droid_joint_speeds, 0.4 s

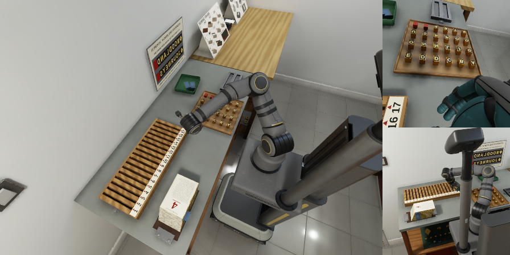R joints 46 50 90 110 111 -98 12, 445 53 142, 46 6 -88, -48 -82 -31, 20, tips 13 23 104, 18 55 105, 4 55 105. Torso joints 574. Base. Camera 196 510 887, 28 -52 -81, -90 -43 -4

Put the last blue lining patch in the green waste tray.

[-0.48, -0.08, 0.06, 0.00, 0.38, 0.17, 1.08, 0.75, 0.000, 0.000, 0.000, 0.000, 0.000, 0.000, 0.000, 0.000, 0.000, 0.000, 0.000, 0.000, 0.000]
